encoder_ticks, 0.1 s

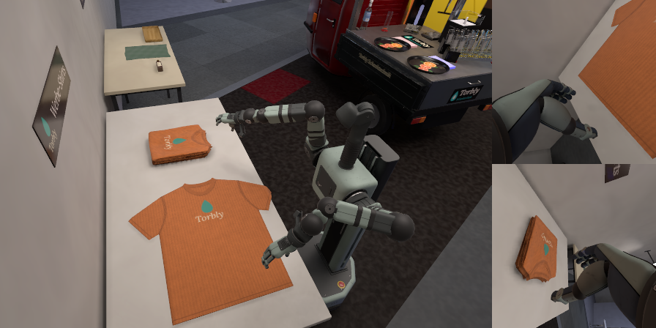R joints 164 -14 -30 109 11 -13 1, 492 -448 296, 2 -48 -88, 82 -49 28, 70, tips 13 -2 104, 17 81 106, 3 81 105, -11 81 102. L joints 162 45 38 101 61 -20 -40, 509 301 263, -1 0 -100, -100 0 1, 71, tips 13 3 105, 17 -81 106, 3 -81 105, -10 -81 102. Torso joints 617. Base. Camera 813 758 1196, -26 -69 -68, -95 31 5
3918,1894,1712,3285,2175,1903,2060,70,13,-2,104,17,81,106,3,81,105,-11,81,102,3893,2557,2483,3192,2743,1824,1590,71,13,3,105,17,-81,106,3,-81,105,-10,-81,102,617,0,0,2048

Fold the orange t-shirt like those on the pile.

3921,1889,1714,3287,2176,1901,2062,70,13,-2,104,17,81,106,3,80,105,-11,81,102,3894,2561,2482,3193,2742,1825,1587,71,12,2,105,17,-81,106,3,-81,105,-10,-81,102,617,6,-25,2053
